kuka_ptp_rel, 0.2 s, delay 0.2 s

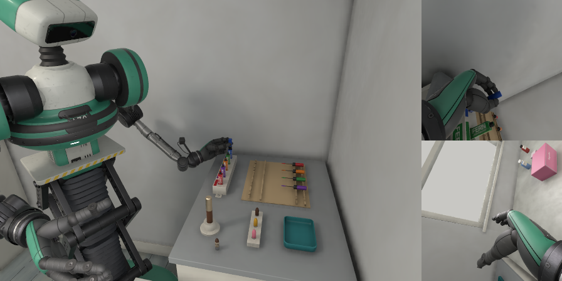R joints 0 10 0 125 32 -36 94, 535 -148 301, 59 79 17, 79 -53 -31, 96, tips 15 -12 123, 21 106 124, 4 106 125, -13 107 122, -28 104 102. L joints -47 14 16 104 84 68 51, 190 559 100, 84 48 26, 50 -86 -1, 11, tips 15 -32 125, 24 -59 126, 6 -58 126, -10 -43 56, -22 -42 51. Torso joints 312. Base. Camera 896 -253 610, -65 64 -42, 72 70 -4

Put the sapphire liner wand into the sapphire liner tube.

R: PTP_REL {A1 -0.04, A2 0.08, A3 0.06, A4 0.02, A5 0.12, A6 0.04, A7 -0.01}
L: PTP_REL {A1 -1.93, A2 -0.37, A3 0.97, A4 3.79, A5 2.25, A6 -1.29, A7 -3.98}
L: GRIP(17.1)
L: SET_thumb({thumb_x 0.0, thumb_y 2.2, thumb_z 0.2})
L: SET_index({index_x 0.1, index_y -1.4, index_z 0.1})
L: SET_middle({middle_x 0.0, middle_y -1.3, middle_z 0.2})
